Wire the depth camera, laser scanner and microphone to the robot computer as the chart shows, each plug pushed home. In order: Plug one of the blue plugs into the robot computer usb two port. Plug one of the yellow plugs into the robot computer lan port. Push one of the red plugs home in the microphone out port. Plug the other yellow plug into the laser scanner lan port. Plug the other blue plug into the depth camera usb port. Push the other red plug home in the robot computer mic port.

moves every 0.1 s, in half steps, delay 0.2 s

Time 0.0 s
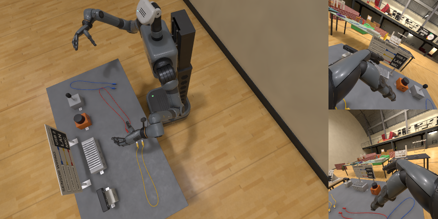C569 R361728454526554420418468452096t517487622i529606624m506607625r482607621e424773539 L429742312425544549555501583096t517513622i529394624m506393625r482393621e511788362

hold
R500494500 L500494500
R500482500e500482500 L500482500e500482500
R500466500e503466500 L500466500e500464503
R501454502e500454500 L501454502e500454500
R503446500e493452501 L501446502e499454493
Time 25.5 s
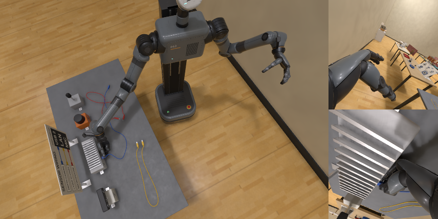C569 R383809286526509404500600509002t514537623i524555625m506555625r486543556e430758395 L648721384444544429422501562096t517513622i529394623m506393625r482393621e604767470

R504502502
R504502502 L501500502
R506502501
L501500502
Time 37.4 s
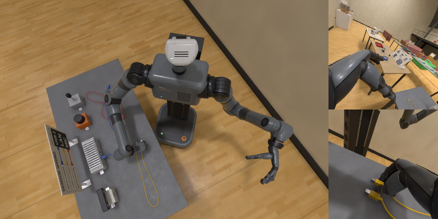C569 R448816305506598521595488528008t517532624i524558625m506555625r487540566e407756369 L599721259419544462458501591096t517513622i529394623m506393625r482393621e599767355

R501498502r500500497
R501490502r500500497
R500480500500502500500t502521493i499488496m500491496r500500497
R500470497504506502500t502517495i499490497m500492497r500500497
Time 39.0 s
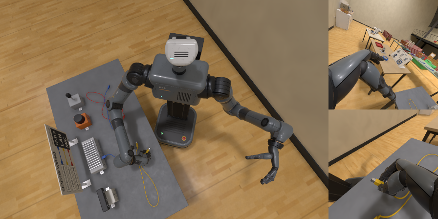C569 R459803288520577561574529439006t517534624i524557625m506555625r486543556e410756360 L599721259419544462458501591096t517513622i529394623m506393625r482393621e599767355

R521494459533576506500
R521494462534576503500
R519494464533576502500
R519494464533578499500
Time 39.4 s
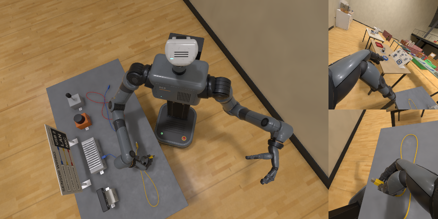C569 R464802279551562559529552420006t517534624i524558625m506555625r486543556e413758359 L599721259419544462458501591096t517513622i529394623m506393625r482393621e599767356

R521496465532578495500
R522496467531578493500
R523494468531576490500
R525494467530576486500
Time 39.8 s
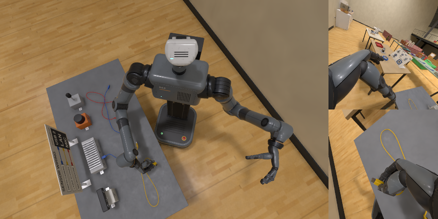C569 R469800270580549534486571430006t517534624i524558625m506555625r486543556e418762361 L599721259419544462458501591096t517513622i529394623m506393625r482393621e599767355

R525494467529578482500e554530518
R526496468528576480500e562530519
R527494467526576478500e564528515
R529494469527574476500e563524511
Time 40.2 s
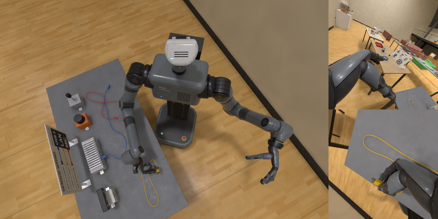C569 R475798262593535492465586463006t517534624i524558625m506555625r486543556e426768365 L599721259419544462458501591096t517513622i529394623m506393625r482393621e599767355

R530494470525570474500e543514506
R525496474521558478500e524506501
R518498478516546482500t502522492i499487495m500489495e512502498
R513498484511532486500t502518494i499489496m500491496e503500497
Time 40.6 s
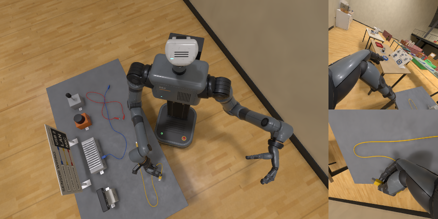C569 R481796253583524450471596499006t517534624i524558625m506555625r486543556e438773368 L599721259419544462458501591096t517513622i529394623m506393625r482393621e599767355

R508496491507520489500e499498498
R505498496503510495500t502519494e498500501
hold
hold
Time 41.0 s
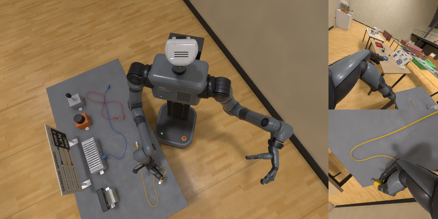C569 R483796250573521435482598511006t517534624i524558625m506555625r486543556e440773367 L599721259419544462458501591096t517513622i529394623m506393625r482393621e599767355

hold
B500500497
B500500487
B500500472
R496500501 L496500498 B501500457
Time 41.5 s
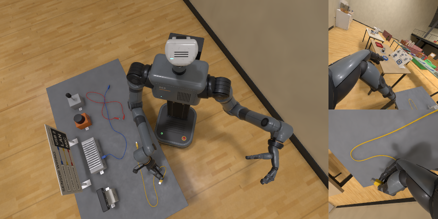C569 R483796250573521435482598511006t517534624i524558625m506555625r486543556e440773367 L599721259419544462458501591096t517513622i529394623m506393625r482393621e599767355

B501500446
B500500438
B499500432
R500500503 L500498503 B499500427
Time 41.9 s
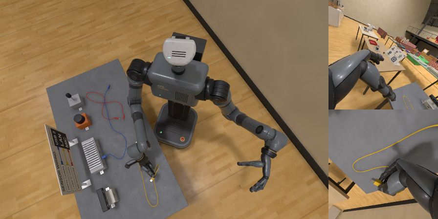C569 R467796254565521427483598513006t517534624i524558625m506555625r486543556e438773375 L583721250415544471469501595096t517513622i529394623m506393625r482393621e594767345

R500500503500502500500 B499500425
L497500500 B499500427
B499500432
B499500439
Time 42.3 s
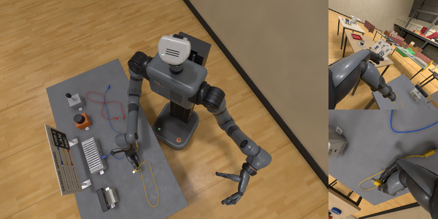C569 R439796267547521414487598517006t517534624i524558625m506555625r486543556e437773392 L552721238411544490490501599096t517513622i529394623m506393625r482393621e584767329

B499500450
R502498499 L504500502 B499500462
B499500476
R503500497 L504500499 B499500489
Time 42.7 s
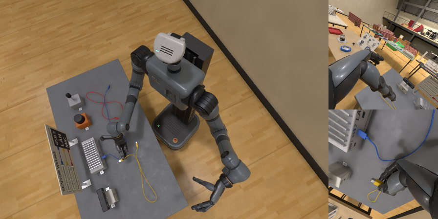C569 R418796283530521407490598519006t517534624i524558625m506555625r486543556e440773406 L524721233410544507508501600096t517513622i529394623m506393625r482393621e572767317

L504500499
hold
hold
hold
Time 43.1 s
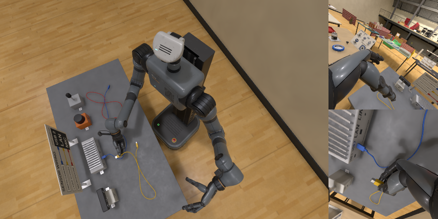C569 R414796287526521406491598519006t517534624i524558625m506555625r486543556e441773409 L517721233411544511513501599096t517513622i529394623m506393625r482393621e569767315

R500500500500498500500
hold
hold
R496504508
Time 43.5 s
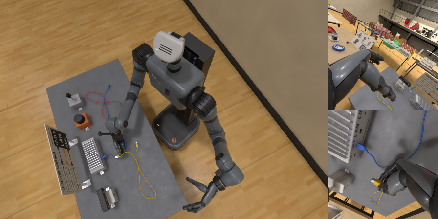C569 R415796287527521406491598519006t517534624i524558625m506555625r486543556e441773409 L518721233411544511513501599096t517513622i529394623m506393625r482393621e569767315

R491508518499500498500
R481516531496502495500
R474524544496502495500
R469530554496502495500
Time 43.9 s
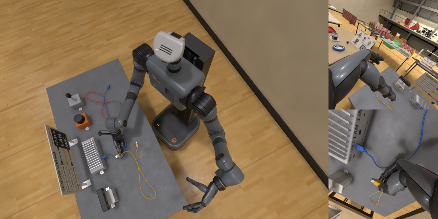C569 R414797289527521406491598519006t517534624i524558625m506555625r486543556e441773411 L518721233411544511513501599096t517513622i529394623m506393625r482393621e569767315

R464530558493502495500
R467530555493502495500
R472528551495502494500
R481520536
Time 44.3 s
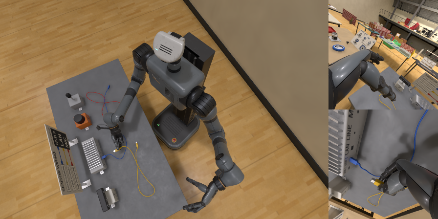C569 R407802299526516405495599515006t517534624i524558625m506555625r486543556e443773419 L518721233411544511513501599096t517513622i529394623m506393625r482393621e569767315

R488512523499500498500
R493506511
hold
hold
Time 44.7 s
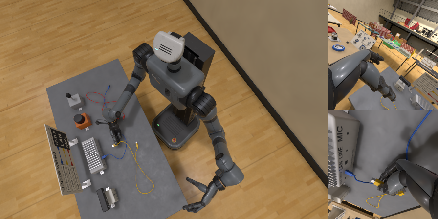C569 R403807308526513404498599513006t517534624i524558625m506555625r486543556e443773425 L518721233411544511513501599096t517513622i529394623m506393625r482393621e569767315

hold
R489500493
R476502489
R458504480
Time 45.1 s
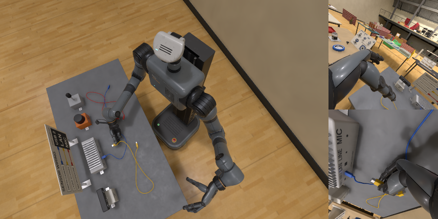C569 R402807308526513404498599513006t517534624i524558625m506555625r486543556e443773425 L518721233411544511513501599096t517513622i529394623m506393625r482393621e569767315

R447506473e458490467
R442504470t502521493i499488496m500490495
R440504471t503523491i499487495m500489494
R454504478t503525491i499486495m500488494
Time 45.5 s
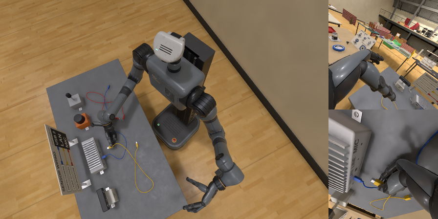C569 R393808303526513404498599513006t517534624i524558625m506555625r486543556e437772420 L518721233411544511513501599096t517513622i529394623m506393625r482393621e569767315

R470502486498502501500t503526490i499485494
R486500493t503523492i499486495m500489495
R496500498t502519494i499488496m500491496
hold
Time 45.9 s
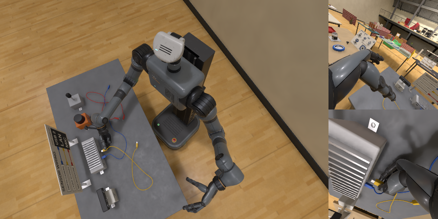C569 R384809299525512404498599512006t517534624i524557625m506555625r486543556e430769413 L518721233411544511513501599096t517513622i529394623m506393625r482393621e569767315

Rt502520493
Rm500490495
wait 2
R500500503
hold
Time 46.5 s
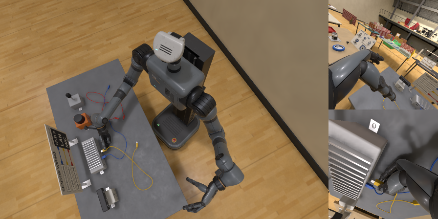C569 R384809299525512404497599512006t517533624i524557626m506554625r486543556e430769413 L518721233411544511513501599096t517513622i529394623m506393625r482393621e569767315

hold
R500498500
hold
R499500498499500498500
R495504497496498495500
R489504493496498495500
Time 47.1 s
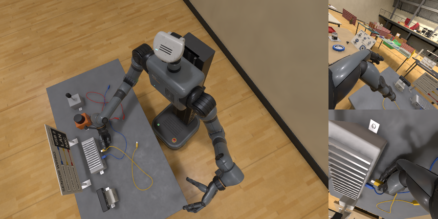C569 R384809299525512404498599512006t517533624i524557626m506554625r486543556e430769413 L518721233411544511513501599096t517513622i529394623m506393625r482393621e569767315

R486502493
R488500495
R489500496
R492498496
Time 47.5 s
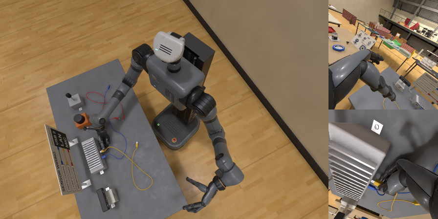C569 R381809298526509404500600510006t517533624i524557626m506554625r486543556e429768411 L518721233411544511513501599096t517513622i529394624m506393625r482393621e569767315

Rt503523492i499487495m500489495
R495498497t503525491i499486495m500488494
Rt503527489i499485494m500487493
hold
R495498497t505536483i498480491m500483490
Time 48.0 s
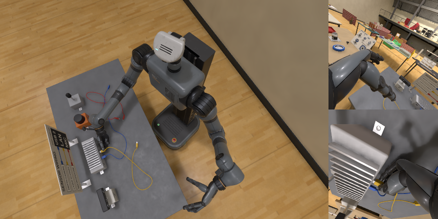C569 R381810298527510404500599510006t516534624i524557626m506554625r486543556e428768410 L518721233411544511513501599096t517513622i529394623m506393625r482393621e569767315

R491498495t506539480i498478490m500481489
R486498493t506540480
R484498493i498477490
R481496492
R480494491m500480488
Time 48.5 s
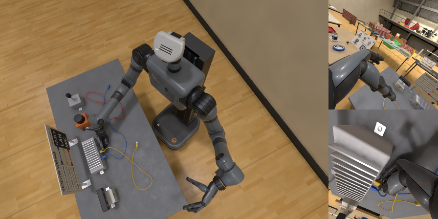C569 R380810297527510404500599510005t515534624i524557625m506554625r486543556e427767409 L518721233411544511513501599096t517513622i529394623m506393625r482393621e569767315

R480494491
hold
hold
hold
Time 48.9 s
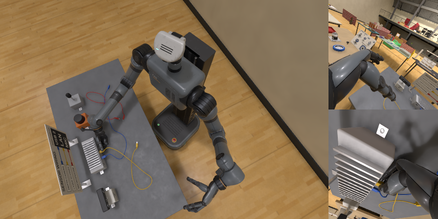C569 R378810297527510404500599510005t515534624i524557626m506554625r486543556e426767407 L518721233411544511513502599096t517513622i529394623m506393625r482393621e569767315

R492496496
R497498500
R503500500
R507500502
hold
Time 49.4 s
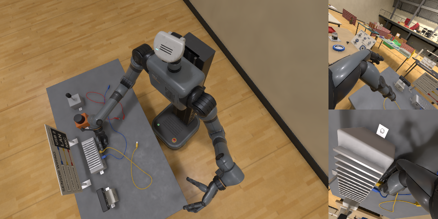C569 R378810297527510404500599510005t515534624i524557626m506554625r486543556e426767408 L518721233411544511513501599096t517513622i529394623m506393625r482393621e569767315

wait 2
R503502503t506537482i498480491m500482490r500499501
R501502502t503520492i499492495m500494495r500498504
Rt502500499i501508500m500508499r500499507
R500502503t501492500i501510499m500513500r500498509
